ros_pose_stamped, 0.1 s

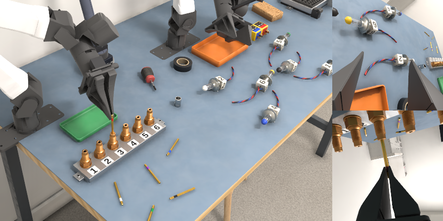R 273 -195 114, 87 -18 -45, 21 98 1, 4. L 279 358 106, 71 -56 -42, -31 -79 53, 75. Camera 871 -718 819, -48 59 -65, 74 67 7
right_pose: {position: {x: 0.2734, y: -0.1948, z: 0.1142}, orientation: {x: 0.094, y: 0.847, z: -0.050, w: 0.520}}
right_gripper: {position: 0.0043}
left_pose: {position: {x: 0.2789, y: 0.3577, z: 0.1064}, orientation: {x: 0.843, y: -0.020, z: 0.430, w: 0.323}}
left_gripper: {position: 0.0750}

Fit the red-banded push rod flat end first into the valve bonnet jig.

right_pose: {position: {x: 0.2735, y: -0.1947, z: 0.1132}, orientation: {x: 0.097, y: 0.847, z: -0.051, w: 0.520}}
right_gripper: {position: 0.0000}
left_pose: {position: {x: 0.2789, y: 0.3576, z: 0.1065}, orientation: {x: 0.843, y: -0.020, z: 0.430, w: 0.323}}
